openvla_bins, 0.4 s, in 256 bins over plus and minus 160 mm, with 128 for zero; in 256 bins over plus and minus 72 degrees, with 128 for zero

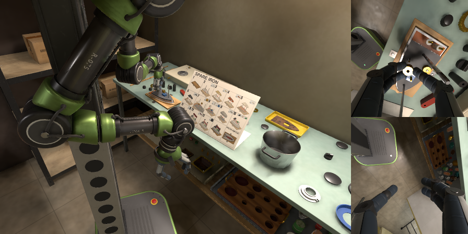R 3 205 781, 25 72 65, 90 -41 11, 49, tips 0 -34 146, 12 32 147, -12 32 147. L -112 -194 1438, -5 81 58, 40 -52 76, 12, tips 0 14 145, 12 -14 146, -12 -15 146. Base. Camera 775, 4 -81 -59

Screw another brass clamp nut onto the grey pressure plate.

128 128 128 128 128 128 100 128 128 128 128 128 128 128 128 128 124 133 134 128 126 127 1 128 128 128 128 128 128 128 128 128 128 128 128
